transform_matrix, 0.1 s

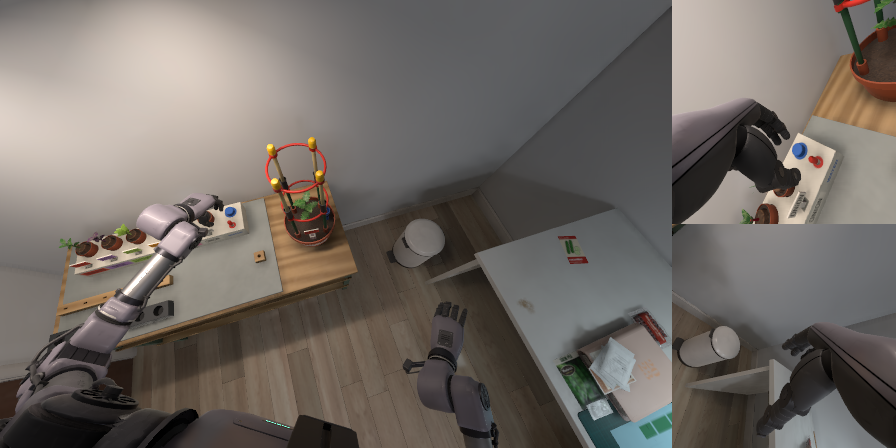R 281 -314 171, 24 -51 -83, 97 11 21, 96, tips 15 -12 123, 26 105 124, 5 106 125, -16 106 122, -40 102 103. L 442 496 228, 2 14 -99, -100 -1 -2, 44, tips 15 -17 124, 23 -76 125, 5 -77 125, -11 -40 66, -27 -38 59. Base. Camera 217 14 923, 38 9 -92, 23 -97 0
right matrix: 0.017 0.971 0.238 0.281 0.855 0.110 -0.507 -0.314 -0.518 0.212 -0.828 0.171; gripper: 0.096; thumb: 0.015 -0.012 0.123; index: 0.026 0.105 0.124; middle: 0.005 0.106 0.125; ring: -0.016 0.106 0.122; little: -0.040 0.102 0.103
left matrix: 0.008 -1.000 0.023 0.442 -0.990 -0.005 0.140 0.496 -0.140 -0.024 -0.990 0.228; gripper: 0.044; thumb: 0.015 -0.017 0.124; index: 0.023 -0.076 0.125; middle: 0.005 -0.077 0.125; ring: -0.011 -0.040 0.066; little: -0.027 -0.038 0.059
base: 0.000 0.000 0.000

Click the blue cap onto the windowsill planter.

right matrix: 0.017 0.971 0.239 0.281 0.854 0.110 -0.508 -0.314 -0.520 0.213 -0.827 0.171
left matrix: 0.007 -1.000 0.020 0.429 -0.991 -0.004 0.133 0.488 -0.133 -0.021 -0.991 0.244; gripper: 0.045; thumb: 0.015 -0.017 0.125
